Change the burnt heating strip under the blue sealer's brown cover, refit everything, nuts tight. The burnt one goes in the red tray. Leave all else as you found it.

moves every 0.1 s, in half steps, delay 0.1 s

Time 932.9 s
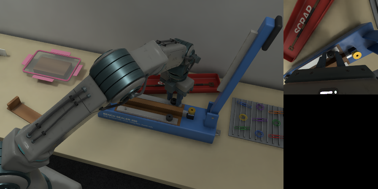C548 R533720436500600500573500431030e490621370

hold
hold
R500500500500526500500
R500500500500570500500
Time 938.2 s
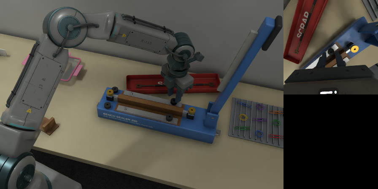C548 R533715436500600500565500424030e454622412

R470492508500402500500
R469500510500392500500
R469500510498388499500
R467500509498388499500
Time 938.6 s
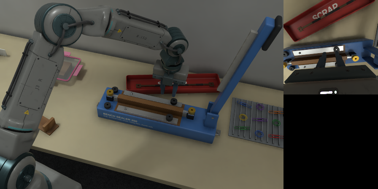C548 R527712438500600500598500481030e453616407

R467500509500390500500
R470500508499390502500
R469500510497390501500
R467500509498390499500
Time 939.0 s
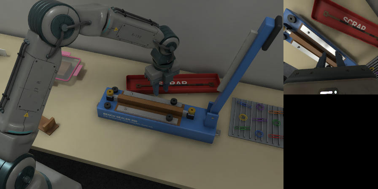C548 R520712439500600500581500558030e452611401

R467500509500390500500
R470500508500390500500
R469502510499390502500
R467500509497390501500
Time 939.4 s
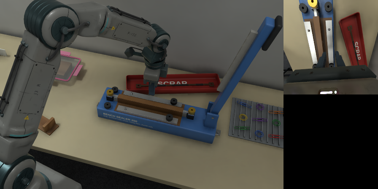C548 R514712441500600500523500597030e453607395

R467500509498390499500
R469500510500390500500
R467502509500388500500
R470500508500388500500
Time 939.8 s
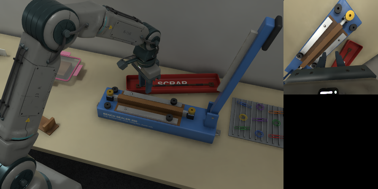C548 R506712444500600500437500578030e454605391

R467500509498390499500
R469500510498390499500
R469500510497390501500
R468500507497390501500
